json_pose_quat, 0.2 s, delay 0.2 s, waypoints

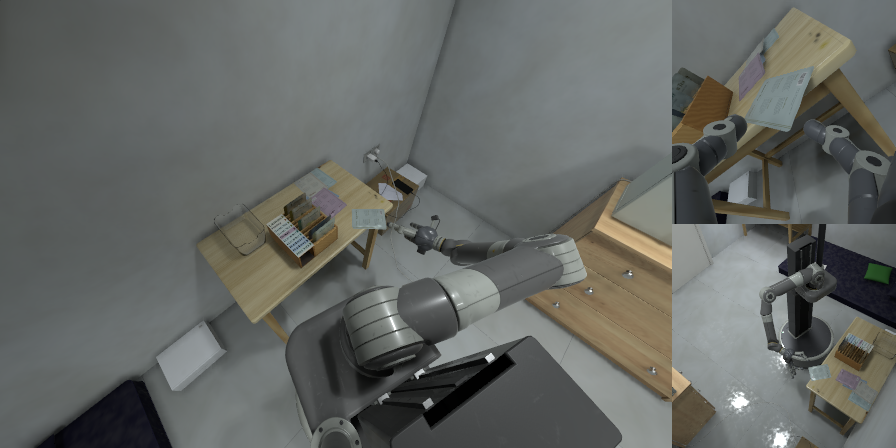R 420 -401 35, 89 35 -29, 4 -70 -71, 60, tips 0 -52 176, 30 125 157, 0 32 178, -30 121 160. Base. Head -28 55. Camera 3 122 932, 51 -27 -82, -47 -88 0
{"arm": {"position": [0.420, -0.401, 0.035], "rotation": [0.339, -0.782, 0.186, -0.488], "gripper": 0.060, "thumb": [0.000, -0.052, 0.176], "index": [0.030, 0.125, 0.157], "middle": [0.000, 0.032, 0.178], "ring": [-0.030, 0.121, 0.160]}, "base": [0.000, 0.000, 0.000], "head": [-0.488, 0.959]}

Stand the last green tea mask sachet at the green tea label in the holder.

{"arm": {"position": [0.421, -0.402, 0.023], "rotation": [0.412, -0.706, 0.299, -0.492], "gripper": 0.037, "thumb": [0.000, -0.033, 0.176], "middle": [0.000, 0.026, 0.178], "ring": [-0.030, 0.125, 0.157]}, "base": [0.000, 0.000, 0.001], "head": [-0.472, 0.974]}
